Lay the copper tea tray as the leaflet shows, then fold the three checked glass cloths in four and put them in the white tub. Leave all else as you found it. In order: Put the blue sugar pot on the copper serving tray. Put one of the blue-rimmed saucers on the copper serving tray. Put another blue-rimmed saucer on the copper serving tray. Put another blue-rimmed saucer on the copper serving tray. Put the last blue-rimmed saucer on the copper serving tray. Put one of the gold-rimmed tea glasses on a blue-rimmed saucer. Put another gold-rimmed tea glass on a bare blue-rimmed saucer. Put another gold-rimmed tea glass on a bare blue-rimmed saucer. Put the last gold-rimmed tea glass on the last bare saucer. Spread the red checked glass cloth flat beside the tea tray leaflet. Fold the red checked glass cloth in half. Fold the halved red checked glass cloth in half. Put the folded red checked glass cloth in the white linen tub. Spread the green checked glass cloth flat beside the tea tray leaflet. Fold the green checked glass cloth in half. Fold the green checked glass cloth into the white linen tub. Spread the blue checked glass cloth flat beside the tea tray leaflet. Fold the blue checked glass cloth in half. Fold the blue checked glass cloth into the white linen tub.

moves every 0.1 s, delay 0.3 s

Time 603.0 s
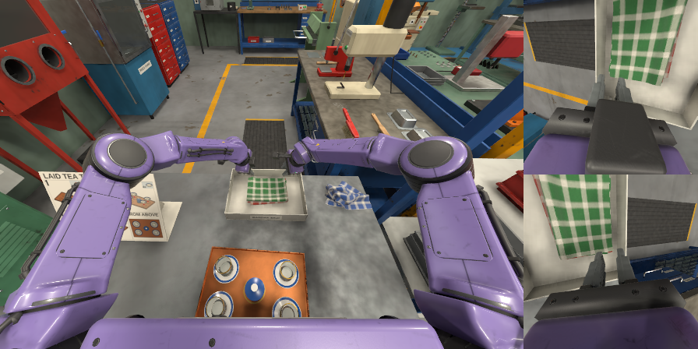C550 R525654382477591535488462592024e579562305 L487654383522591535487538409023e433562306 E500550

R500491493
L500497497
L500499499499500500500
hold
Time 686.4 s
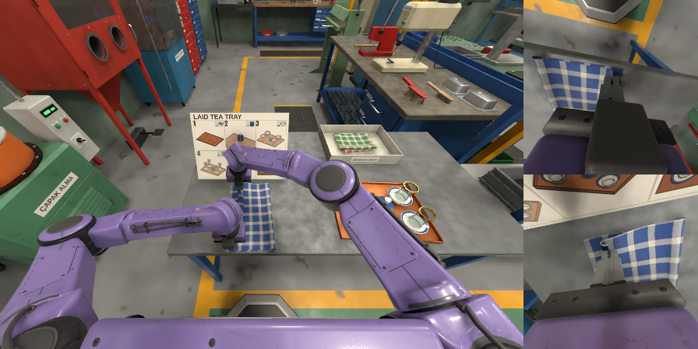C550 R475660363495599512600505502003e538577305 L475660301501600500400501498002e393603285 E500550

R500501500500499500500 L502501500500499500500
R499503500500498500500 L503503500500498500500
R498505501500497500500 L505506501500497500500
R498508501500496500500 L507509501500496500500
R498510501 L507511501
R497512500 L505513501
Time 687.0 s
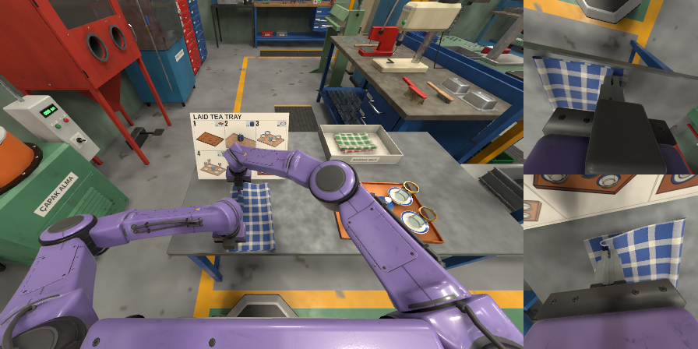C550 R475660363495599512600505503003e538578305 L476660301501600500400501498002e393604285 E500550

R498511500 L503512500
R498509500 L501510500500499500500
R499506500
hold
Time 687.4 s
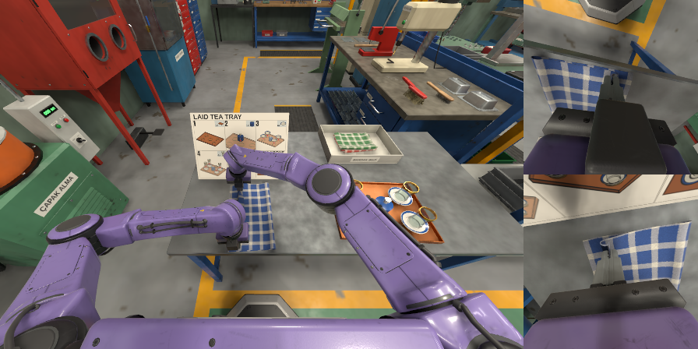C550 R475663363494599512600505506003e537580304 L478663301500600500400500494002e395605286 E500550

L501502500
R500501500
hold
L500500500
